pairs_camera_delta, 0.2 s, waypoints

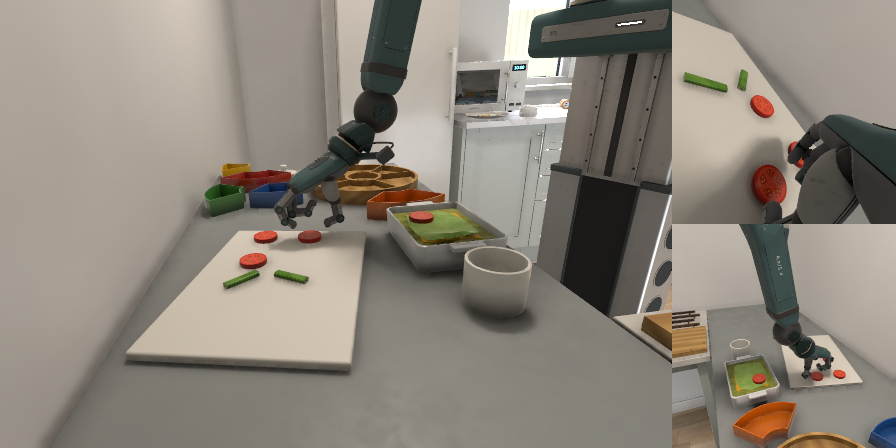R -46 9 695, -4 94 33, -97 5 -25, 31, tips 16 15 107, 16 79 108, 6 44 74. Base. Camera 283, -4 -93 -36

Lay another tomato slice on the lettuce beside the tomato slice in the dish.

position x=-1 y=+2 z=+2 rotation rx=+0.2 ry=+0.6 rz=-0.8 grip=+1 thumb thumb_x=+0 thumb_y=+0 thumb_z=+0 index index_x=+0 index_y=+0 index_z=+0 middle middle_x=+0 middle_y=+0 middle_z=-1 | base forward=+0 left=+0 turn_left=+0.0
